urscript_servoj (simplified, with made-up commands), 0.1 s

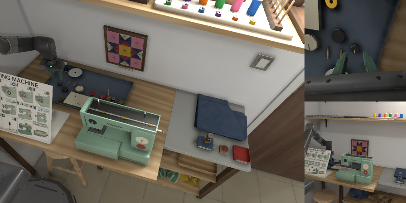R joints -7 55 65 0 61 -6, 673 12 65, 0 0 -100, -22 98 0, 36. Torso joints 441. Base. Camera -12 -622 892, 64 5 -77, 22 -97 12
servoj([-0.1265, 0.9516, 1.1368, -0.0006, 1.0564, -0.0972])
rq_move(171)
set_torso([0.441])
set_base([0.000, 0.000, 0.0000])

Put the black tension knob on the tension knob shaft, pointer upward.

servoj([-0.1275, 0.9557, 1.1378, -0.0007, 1.0514, -0.0962])
set_base([0.000, 0.000, -0.0004])
